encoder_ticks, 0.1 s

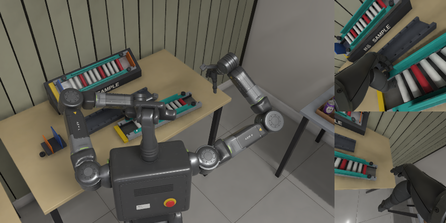R joints 119 71 -72 105 -94 94 -147, 473 -368 267, 0 0 -100, 100 0 0, 96, tips 15 -12 123, 21 106 124, 4 106 125, -13 107 122, -28 104 102. L joints 117 14 -108 104 70 -88 115, 510 23 57, 0 0 -100, -91 -40 0, 32, tips 15 -24 124, 24 -69 125, 6 -72 126, -10 -40 66, -21 -39 60. Torso joints 188. Base. Camera -640 95 1260, 69 -15 -71, -19 -98 3
3406,2860,1232,3241,975,3116,370,96,15,-12,123,21,106,124,4,106,125,-13,107,122,-28,104,102,3378,2209,824,3232,2841,1049,3355,32,15,-24,124,24,-69,125,6,-72,126,-10,-40,66,-21,-39,60,188,0,0,2048

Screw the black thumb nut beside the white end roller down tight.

3407,2859,1232,3242,975,3117,372,96,15,-12,123,21,106,124,4,106,125,-13,107,122,-28,104,102,3373,2207,822,3209,2850,1021,3392,31,15,-24,124,24,-70,125,7,-69,124,-10,-40,66,-21,-39,60,188,0,0,2048
